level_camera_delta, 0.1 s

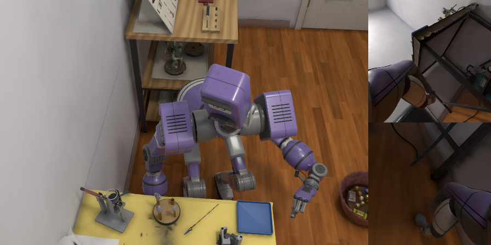R -210 1790 763, -7 99 8, -67 1 -74, 21, tips 15 21 124, 15 72 125, 6 43 74, -10 40 66. L 451 1415 695, -32 64 -70, 50 74 46, 0, tips 15 -38 123, 19 -50 125, 6 -44 68, -10 -41 60. Base. Camera 1827, 0 76 65, 100 0 0

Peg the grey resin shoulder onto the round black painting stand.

R503505499500500500499t500500500i500500500m500500500r500500500 L500500500t500497499i500499500m500500500r500500500 B500500500
